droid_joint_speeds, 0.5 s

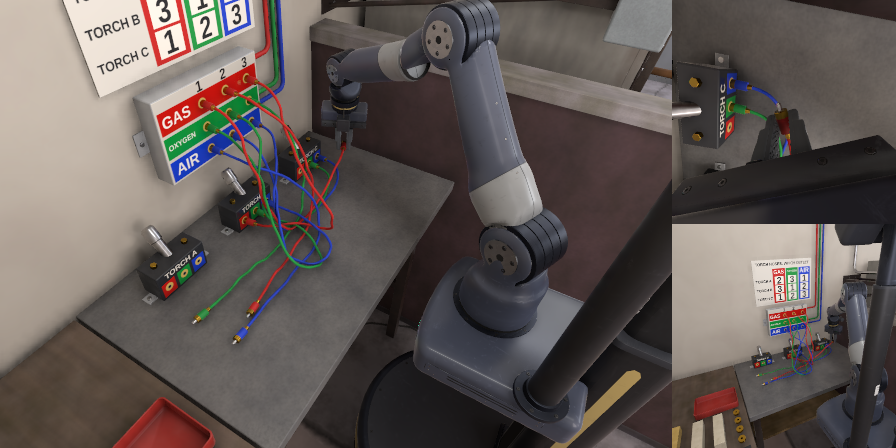R joints 24 43 71 -6 60 43, 551 -240 115, 5 -13 -99, -90 -44 1, 15. Torso joints 462. Base. Camera 88 620 748, 35 -63 -69, -86 -51 3

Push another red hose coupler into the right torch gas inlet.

[0.02, -0.05, -0.10, 0.22, 0.09, -1.17, 1.00, 0.000, 0.000, 0.000, 0.000]
